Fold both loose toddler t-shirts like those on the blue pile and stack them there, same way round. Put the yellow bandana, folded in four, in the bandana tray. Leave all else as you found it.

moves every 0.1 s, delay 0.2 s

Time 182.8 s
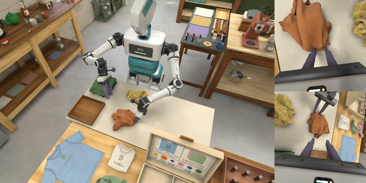C550 R447763449519588457470463412049e396740532 L498809427481598507536500593038e571748466

L500501500500500500496
hold
hold
hold
L500501500500500500497
L500501500500500500496
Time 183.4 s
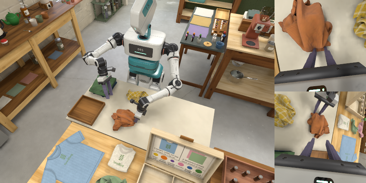C550 R447763449519588457470463412049e396740532 L497810427481598507536500593034e571749466

hold
L500501500500500500497
hold
L500501500500500500497
hold
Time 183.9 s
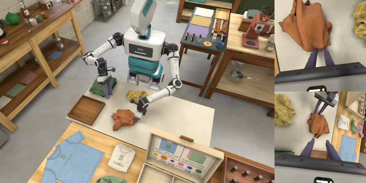C550 R447763449519588457470463412049e396740532 L497810427481598507536500593027e571749466

L500501500500500500497
hold
L500501500500500500497
hold
L500501500500500500497
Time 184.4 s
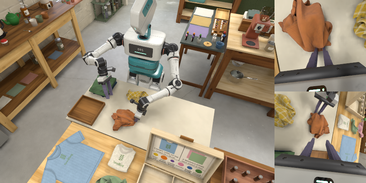C550 R447763449519588457470463412049e396740532 L497810427481598507536500593021e571749466

hold
L500501500500500500497
hold
L500501500500500500497
hold
